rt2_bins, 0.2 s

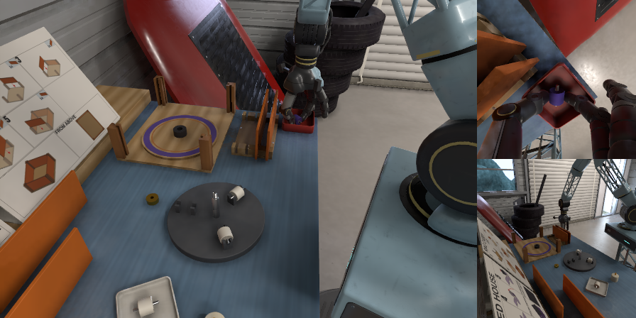R 456 -371 848, 0 0 -100, -42 -91 0, 25, tips 0 -25 176, 30 94 177, 0 23 178, -30 95 176. Camera 188 466 1383, 39 -67 -64, -86 -51 0

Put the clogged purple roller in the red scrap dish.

0 128 128 128 128 128 129 212 128 127 128 128 128 128 128 129 128 128 128 128
